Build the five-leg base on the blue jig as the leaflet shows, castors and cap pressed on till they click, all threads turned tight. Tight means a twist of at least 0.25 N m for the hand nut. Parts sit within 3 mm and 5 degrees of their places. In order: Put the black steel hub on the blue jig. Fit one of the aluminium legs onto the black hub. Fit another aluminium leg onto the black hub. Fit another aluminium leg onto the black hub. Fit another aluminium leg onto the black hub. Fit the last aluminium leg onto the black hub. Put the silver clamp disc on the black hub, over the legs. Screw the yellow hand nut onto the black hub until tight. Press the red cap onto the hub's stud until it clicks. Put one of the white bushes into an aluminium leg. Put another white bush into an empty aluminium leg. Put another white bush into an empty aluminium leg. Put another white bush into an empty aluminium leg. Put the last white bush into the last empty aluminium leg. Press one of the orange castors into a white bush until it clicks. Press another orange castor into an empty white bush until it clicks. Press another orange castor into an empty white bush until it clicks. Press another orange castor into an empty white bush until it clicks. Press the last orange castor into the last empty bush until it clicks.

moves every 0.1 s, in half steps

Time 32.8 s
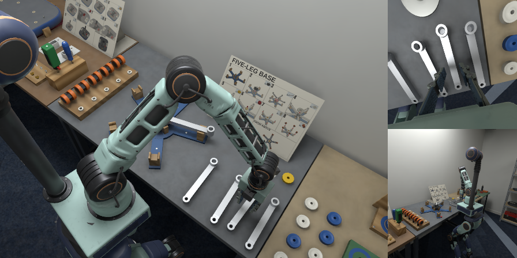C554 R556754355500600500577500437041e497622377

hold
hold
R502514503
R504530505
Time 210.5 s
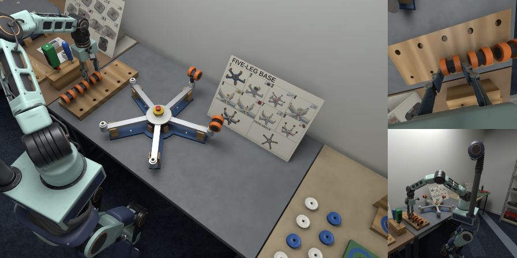C554 R387750513497600502439500420052e360640438

R500500500500500500490
hold
hold
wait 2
R500476500
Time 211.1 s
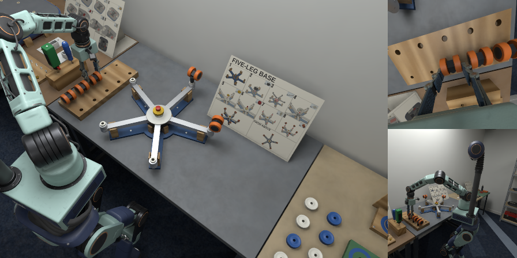C554 R387750513497600502439500420052e360640438

R500450500
R500424500e501470479
R503414500500494500500e506466478
R519428495500468500500e522466486
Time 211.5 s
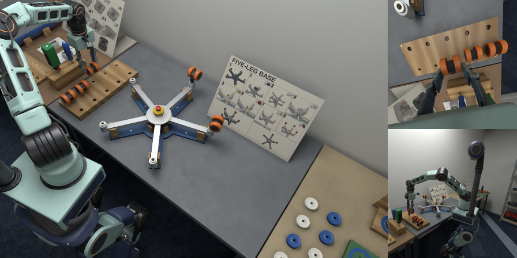C554 R387733513497600503444501417052e361634433

R538454494500440500500e535472496
R550474492499418498500
R557484492499406498500
R560488490499402498500
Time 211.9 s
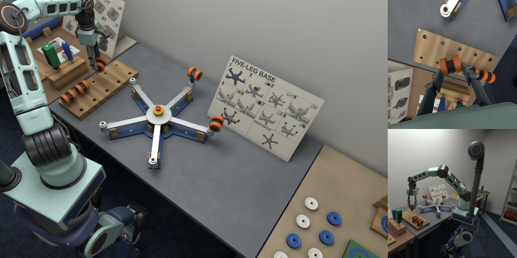C554 R399728511497600500503500400052e370628433

R561488491502402499500
R561486491502402499500
R558486491502402499500
R558488491502402499500e543486497
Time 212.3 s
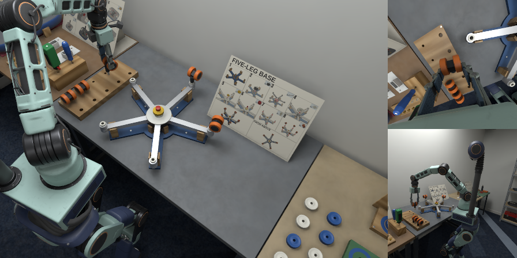C554 R412725508498600499571501429052e382623433

R560488490500400497500e540486497
R561488491502400499500e546486495
R561488491502400499500
R558488491502402499500
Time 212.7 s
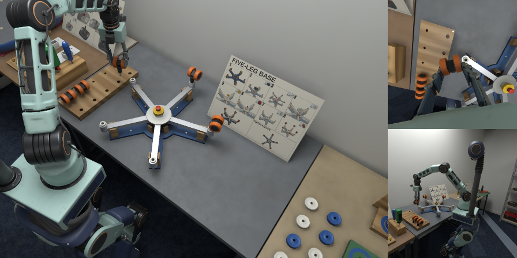C554 R425723506499600499600501497052e392620432

R557486492502404499500
R550490492503416500500
R541494494503432500500
R524510495502458499500
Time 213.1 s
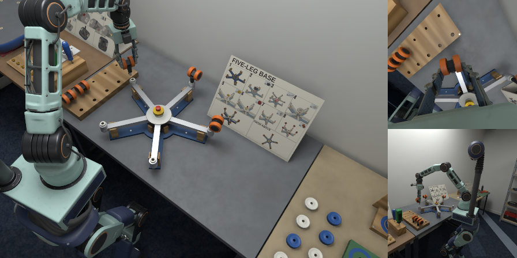C554 R435721504500600500585500553052e402618430

R512524499500480500500
R503520500500494500500
hold
hold
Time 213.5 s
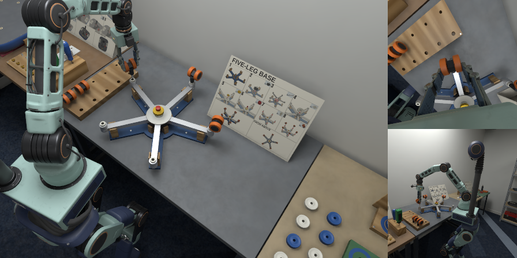C554 R436724504500600500582500557052e403619430

hold
R497502500
R497506500
R499512498
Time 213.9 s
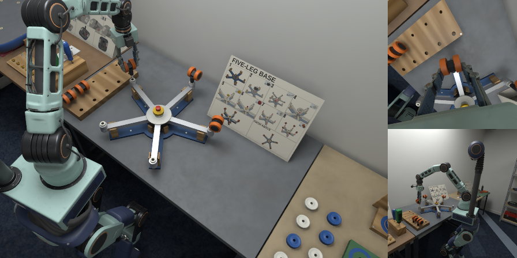C554 R436725504500600500582500557052e403619430

R500514500
R500516500
R500518500
R500520500e494508509
